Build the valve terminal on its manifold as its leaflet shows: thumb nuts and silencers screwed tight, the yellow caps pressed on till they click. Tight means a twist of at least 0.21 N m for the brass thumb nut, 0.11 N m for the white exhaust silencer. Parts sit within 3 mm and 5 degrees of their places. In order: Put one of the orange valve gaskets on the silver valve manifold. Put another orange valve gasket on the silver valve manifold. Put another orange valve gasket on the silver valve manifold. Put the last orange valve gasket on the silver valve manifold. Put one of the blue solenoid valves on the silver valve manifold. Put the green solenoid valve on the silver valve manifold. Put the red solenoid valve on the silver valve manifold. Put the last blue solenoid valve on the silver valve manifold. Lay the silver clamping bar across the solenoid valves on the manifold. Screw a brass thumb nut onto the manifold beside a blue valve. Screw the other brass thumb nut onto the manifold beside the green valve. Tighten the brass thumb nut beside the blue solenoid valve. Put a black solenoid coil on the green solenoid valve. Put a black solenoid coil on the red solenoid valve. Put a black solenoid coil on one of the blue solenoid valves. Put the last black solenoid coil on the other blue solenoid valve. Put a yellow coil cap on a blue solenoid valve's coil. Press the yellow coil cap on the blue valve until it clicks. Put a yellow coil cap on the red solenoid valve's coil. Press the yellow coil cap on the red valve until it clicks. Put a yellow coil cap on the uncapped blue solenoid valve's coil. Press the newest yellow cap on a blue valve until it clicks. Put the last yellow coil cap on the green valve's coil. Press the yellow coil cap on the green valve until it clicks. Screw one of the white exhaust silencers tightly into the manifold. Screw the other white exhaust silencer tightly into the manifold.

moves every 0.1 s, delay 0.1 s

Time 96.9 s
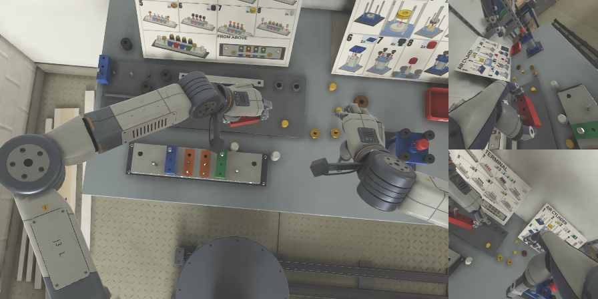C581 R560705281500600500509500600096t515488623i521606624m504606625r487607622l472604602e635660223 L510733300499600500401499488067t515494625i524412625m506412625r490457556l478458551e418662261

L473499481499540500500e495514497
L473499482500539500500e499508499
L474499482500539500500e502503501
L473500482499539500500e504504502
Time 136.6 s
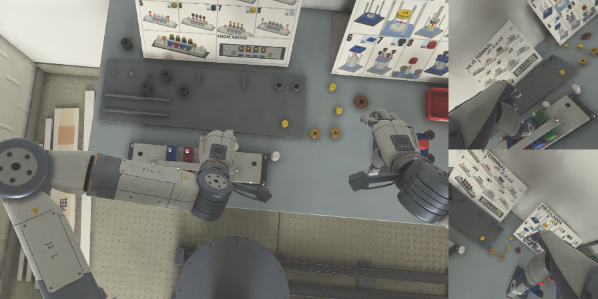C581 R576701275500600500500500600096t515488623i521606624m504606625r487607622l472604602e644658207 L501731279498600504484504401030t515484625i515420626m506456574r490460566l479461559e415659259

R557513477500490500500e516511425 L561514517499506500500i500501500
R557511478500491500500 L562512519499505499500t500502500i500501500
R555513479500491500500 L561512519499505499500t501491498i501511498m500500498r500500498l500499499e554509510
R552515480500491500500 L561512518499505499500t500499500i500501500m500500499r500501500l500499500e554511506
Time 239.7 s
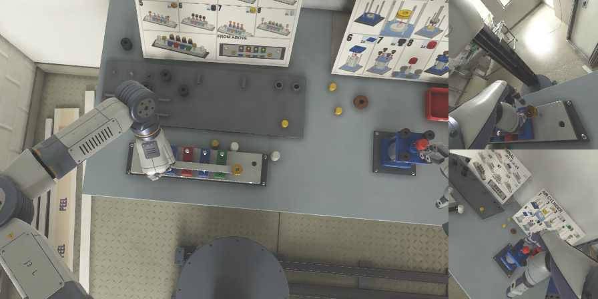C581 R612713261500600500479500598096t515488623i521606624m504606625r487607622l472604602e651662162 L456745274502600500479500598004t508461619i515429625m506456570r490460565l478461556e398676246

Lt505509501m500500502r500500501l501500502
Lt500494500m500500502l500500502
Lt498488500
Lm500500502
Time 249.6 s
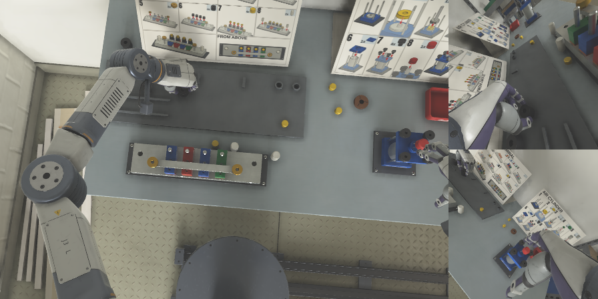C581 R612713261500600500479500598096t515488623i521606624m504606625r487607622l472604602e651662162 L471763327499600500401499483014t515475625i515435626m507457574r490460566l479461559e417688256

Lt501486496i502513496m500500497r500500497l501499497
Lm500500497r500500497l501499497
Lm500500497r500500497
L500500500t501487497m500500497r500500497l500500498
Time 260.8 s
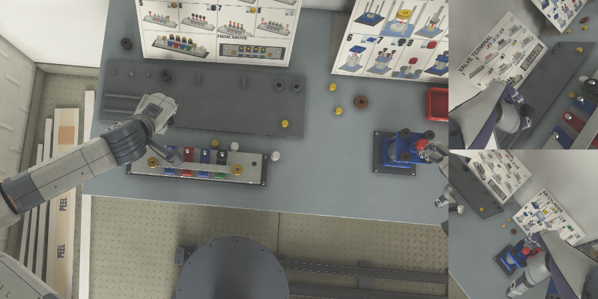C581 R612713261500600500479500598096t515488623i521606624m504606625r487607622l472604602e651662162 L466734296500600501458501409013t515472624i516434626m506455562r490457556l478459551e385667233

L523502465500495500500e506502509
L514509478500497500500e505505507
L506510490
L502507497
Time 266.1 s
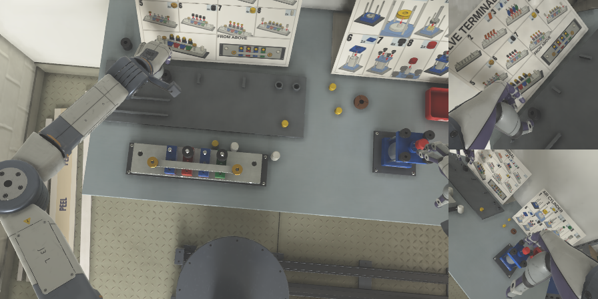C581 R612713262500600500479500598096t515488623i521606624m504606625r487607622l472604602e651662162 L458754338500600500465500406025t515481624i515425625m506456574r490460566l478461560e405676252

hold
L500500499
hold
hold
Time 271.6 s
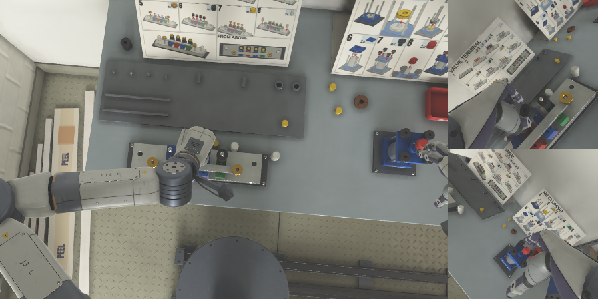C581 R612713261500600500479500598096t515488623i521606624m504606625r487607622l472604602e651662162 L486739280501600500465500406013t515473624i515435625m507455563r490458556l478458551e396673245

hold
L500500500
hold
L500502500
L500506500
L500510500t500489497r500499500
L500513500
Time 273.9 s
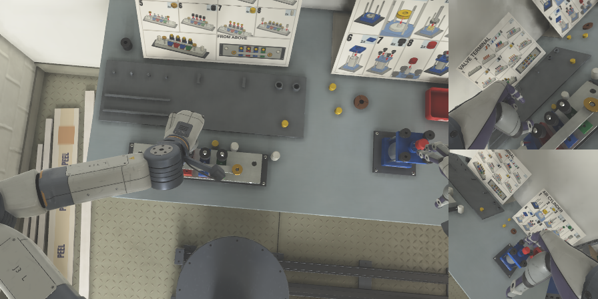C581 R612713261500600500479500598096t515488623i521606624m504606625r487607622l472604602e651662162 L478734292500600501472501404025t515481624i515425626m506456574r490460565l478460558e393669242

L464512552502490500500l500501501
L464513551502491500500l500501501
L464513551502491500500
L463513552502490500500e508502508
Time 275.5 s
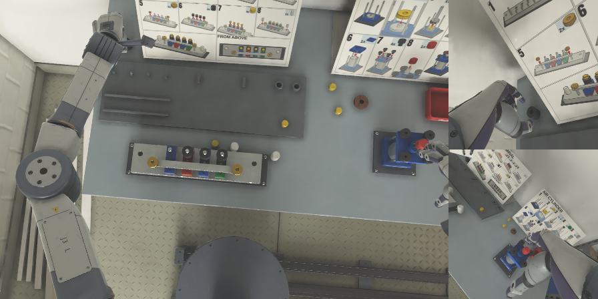C581 R612713262500600500479500598096t515488623i521606624m504606625r487607622l472604602e651662162 L429757362499600507517507402025t515481624i515425626m506456574r490460566l479461560e418683258

hold
L501500500500500500500
hold
hold
hold
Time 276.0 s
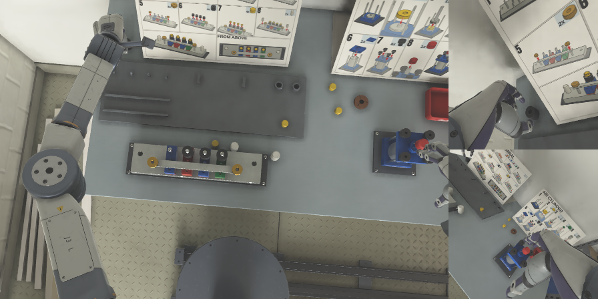C581 R612713261500600500479500598096t515488623i521606624m504606625r487607622l472604602e651662162 L429758362499600508517508402025t515481624i515425626m506456574r490460566l479461560e419684258

L500507500
L500513501
L500517501
L500515502t500495500i500507500
L500510501t500489500i500513500
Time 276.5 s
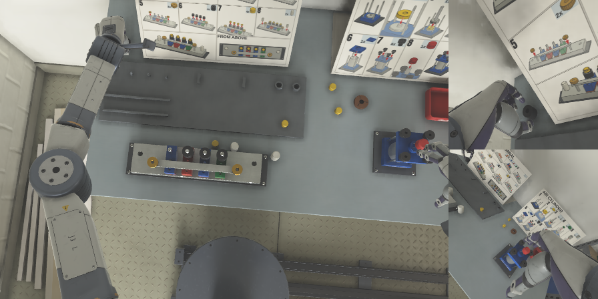C581 R612713261500600500479500598096t515488623i521606624m504606625r487607622l472604602e651662162 L429762363499600508517508402025t515481624i515425626m506456574r490460566l479461560e422687258

Lt500489500i500513500
L500501500t500491500i500507499
Lt500499500
Lt500495498i501509497m500500499r500500498l500500498
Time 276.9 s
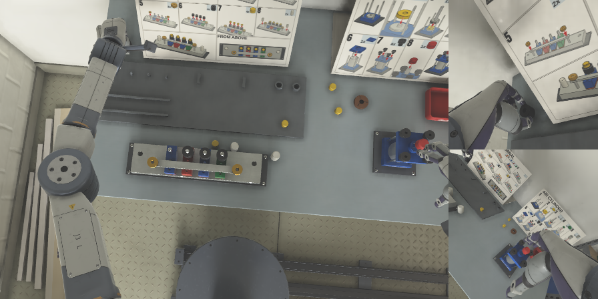C581 R612713261500600500479500598096t515488623i521606624m504606625r487607622l472604602e651662162 L429765363499600508517508402014t515474625i515434626m506456574r490460566l479461560e424688259

Lt501490497i502514496m500500497r500500497l501500497
Lt501488496
Lt501486497i502513497m500500497r500500497l501499497
Lm500500497r500500497
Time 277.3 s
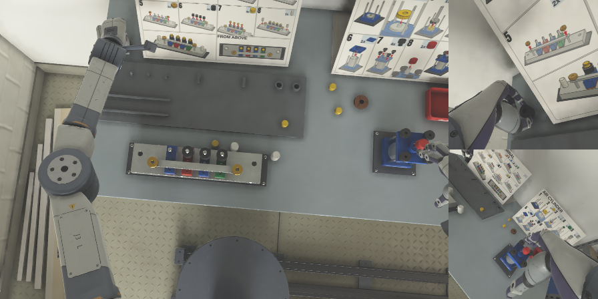C581 R612713261500600500479500598096t515488623i521606624m504606625r487607622l472604602e651662162 L429765363499600508517508402013t515474624i515436625m506456572r490460564l479461557e424688259

Lt501487497i502513496m500500497l500500498
Lm500500497r500500497l500500498
L500496500
L500488500m500500497r500500497l500499498e492489501
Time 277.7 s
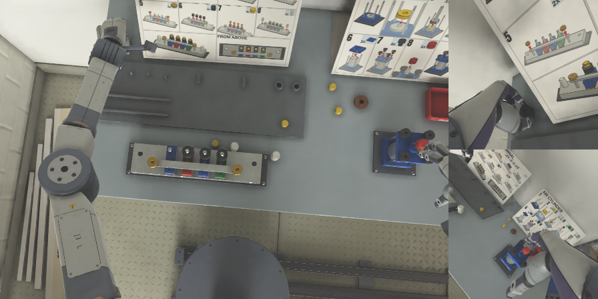C581 R612713261500600500479500598096t515488623i521606624m504606625r487607622l472604602e651662162 L429765363499600508517508402013t515474624i515436626m506456568r491460561l479460555e424689259

L502474496e478478497
L504459488500501500500m500500497r499499498l500499498e464468492
L510453475499502500500
L516457461499504500500m500499498l500499499
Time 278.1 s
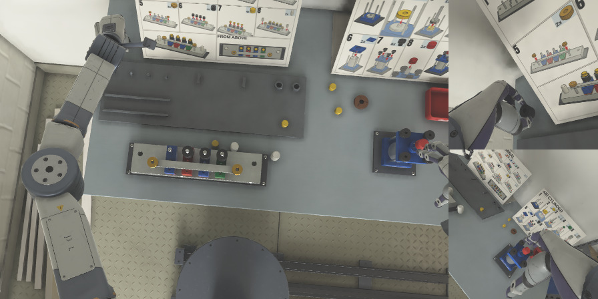C581 R612713262500600500479500598096t515488623i521606624m504606625r487607622l472604602e651662162 L430756361498600508517508402013t515474624i515436625m506456565r490460558l479459552e417681257

L522468450499505499500m500499498r500499499l500499499
L524478444499505499500
L526483442499506499500e467487474
L526486441499506500500r500498499e472489475
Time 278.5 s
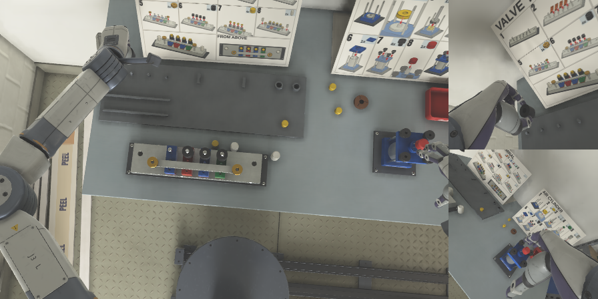C581 R612713261500600500479500598096t515488623i521606624m504606625r487607622l472604602e651662162 L437743344499600508511508401014t515474624i515436625m506455563r490459556l478458551e399672248

L527486440498506500500e476492476
L526487440498506500500e480495478
L527486440498506499500e483495480
L526487441499506500500e485496482
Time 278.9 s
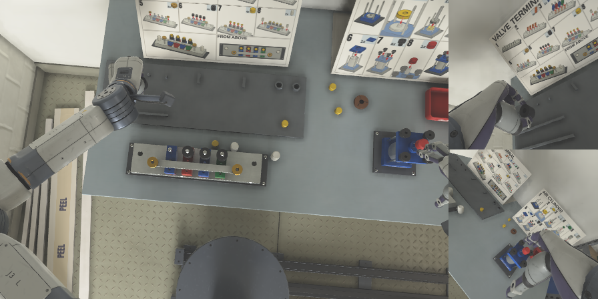C581 R612713261500600500479500598096t515488623i521606624m504606625r487607622l472604602e651662162 L447737322500600507504507400014t515474624i515436625m506455563r490457556l478458551e389669238

L526486441499506500500e486495483
L526488442499506500500e490496487
L525491444498505500500e493498491
L523498448498505500500e497503495
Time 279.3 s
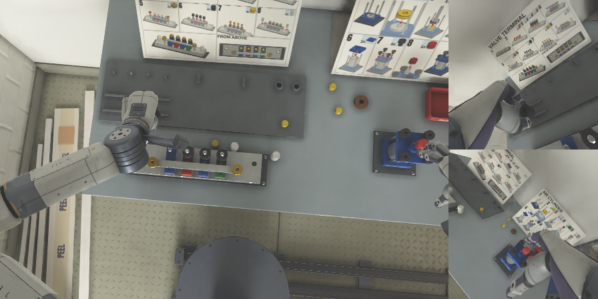C581 R612713262500600500479500598096t515488623i521606624m504606625r487607622l472604602e651662162 L457732299500600507496507400014t515474624i515436625m506455563r490457556l478458551e384667232

L518506458499504500500e499505498
L511513475
L505514489
L502509497499501500500
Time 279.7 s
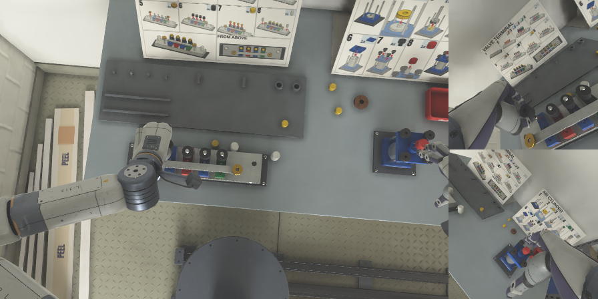C581 R612713261500600500479500598096t515488623i521606624m504606625r487607622l472604602e651662162 L464733283501600506491506401014t515474624i515436625m506455563r490457556l478458551e383669230

hold
hold
hold
hold
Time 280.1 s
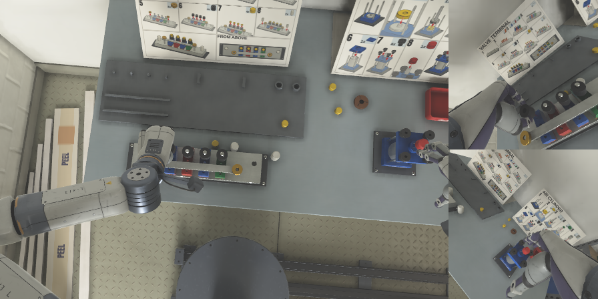C581 R612713261500600500479500598096t515488623i521606624m504606625r487607622l472604602e651662162 L465736282501600505491505401014t515474624i515436625m506455563r490457556l478458551e384670231

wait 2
L499501500499500500500
L499502501497500501500
L499504501
L500505501
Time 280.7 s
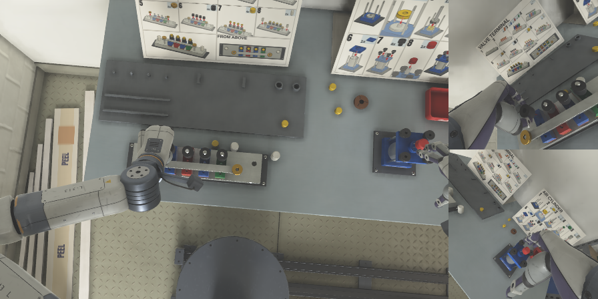C581 R612713261500600500479500598096t515488623i521606624m504606625r487607622l472604602e651662162 L464736282500600503491503400014t515474624i515436625m506455563r490457556l478458551e384669231

L500507500499500500500
L500506500
L500504500
L500502500
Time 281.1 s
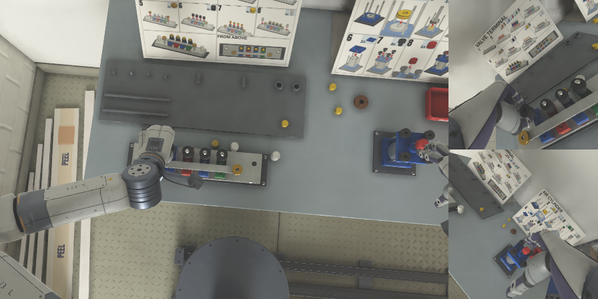C581 R612713261500600500479500598096t515488623i521606624m504606625r487607622l472604602e651662162 L464739283500600502491502400014t515474624i515436625m506455563r490457556l478458551e384670232

hold
hold
hold
L500504500
L500508500
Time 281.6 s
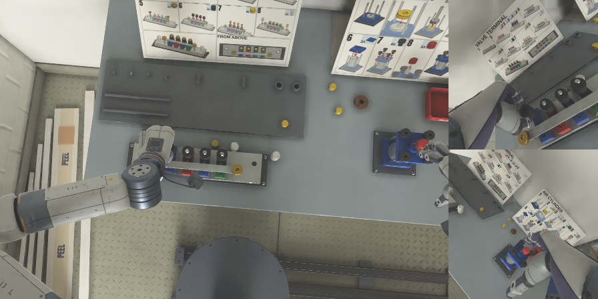C581 R612713261500600500479500598096t515488623i521606624m504606625r487607622l472604602e651662162 L464739283500600502491502400014t515474624i515436625m506455563r490457556l478458551e384670232

L500512500
L500514500t500490498i501509498
L500514499t500497499i500503499
L500512499t500501500i500499500
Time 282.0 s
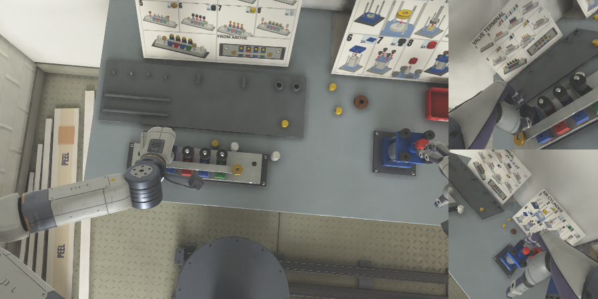C581 R612713261500600500479500598096t515488623i521606624m504606625r487607622l472604602e651662162 L464744283500600502491502400014t515474624i515435625m506455562r490457556l478458551e385672232

L500506500t500503500i500497500
Lt500503500i500497500
hold
L500500500t500501500i500497500m500501502r500501502l500501501
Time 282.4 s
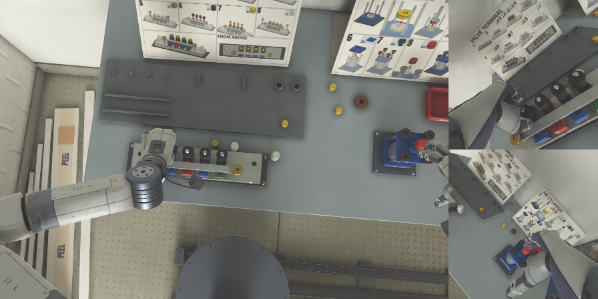C581 R612713261500600500479500598096t515488623i521606624m504606625r487607622l472604602e651662162 L464746282500600502491502400019t515477624i515432625m506455562r490457556l478458551e385674232

Lt500499500m500501506r500502504l500502504
L500496500t500499500m500502507l501503504
L501488500m500501507r500501506l501501505
L509479503m500500505e504491507
L521473506500502500500m500499504r500501504l500500503e513488518
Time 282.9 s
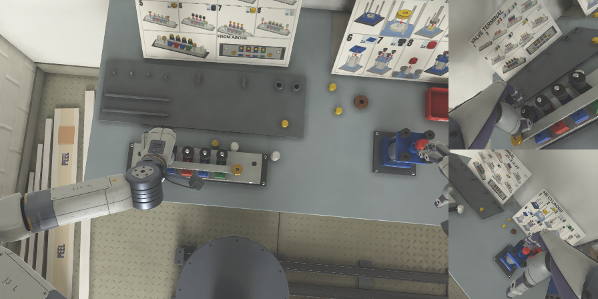C581 R612713262500600500479500598096t515488623i521606624m504606625r487607622l472604602e651662162 L464744283500600502491502400018t515477624i515429626m506457569r490459560l479461555e385673232

L538475510500504500500m500500502r500501503
L551486514499505500500m500500502r500500502l500500502
L559497516499505500500r500500502
L562504517499506500500e552506543
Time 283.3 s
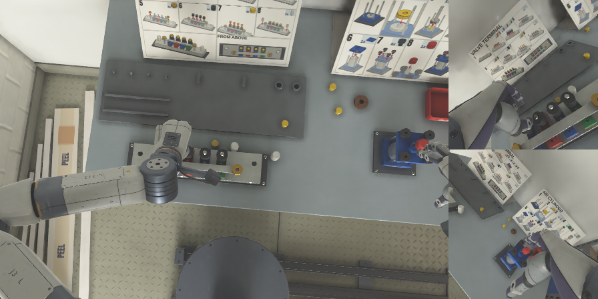C581 R612713261500600500479500598096t515488623i521606624m504606625r487607622l472604602e651662162 L476736286500600502487502401019t515477624i515429626m506457573r490460565l478461558e393670242

L561506517500506500500e554505538
L561506517500506500500
L561506516500506500500
L561506516500506500500
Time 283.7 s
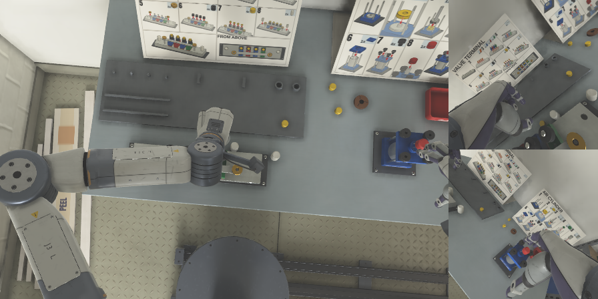C581 R612713261500600500479500598096t515488623i521606624m504606625r487607622l472604602e651662162 L500737293500600501479501402019t515477624i515429626m506457574r490460566l478461559e413673258

L561507516500506500500e555506519
L561508516500506499500e556506515
L557513515500506500500e552509510
L550520513500505500500e548514505
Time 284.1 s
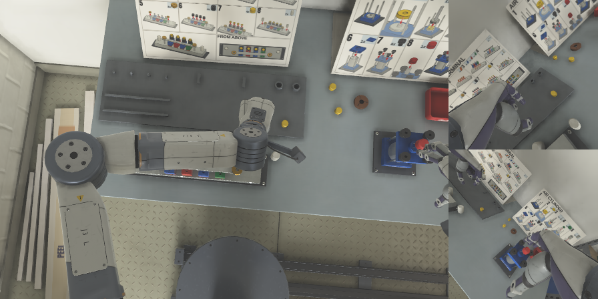C581 R612713261500600500479500598096t515488623i521606624m504606625r487607622l472604602e651662162 L524740299500600500471500404019t515477624i515429626m506457574r490460566l478461559e435675266

L539530511e541517501
L525538508501502499500e529522497
L513539504e517522495
L505532501
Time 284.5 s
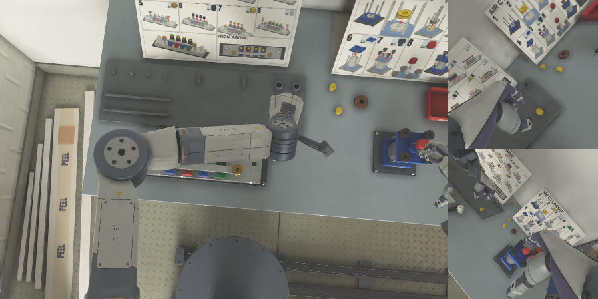C581 R612713261500600500479500598096t515488623i521606624m504606625r487607622l472604602e651662162 L540750304499600499466499406019t515477624i515429626m506457574r490460566l478461559e452681267

L500520501
L499510500
L499503500500500500500
hold
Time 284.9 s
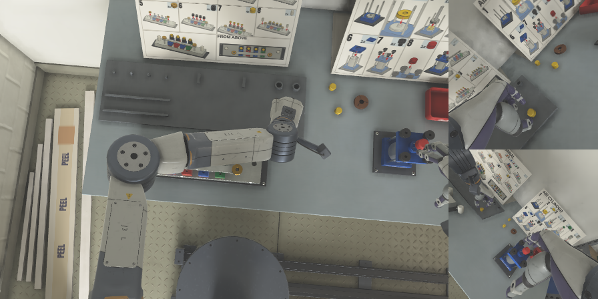C581 R612713261500600500479500598096t515488623i521606624m504606625r487607622l472604602e651662162 L541759304500600500466500406019t515477624i515429626m506457574r490460566l478461559e454687265

hold
hold
L500506500
L500512500
L500516500
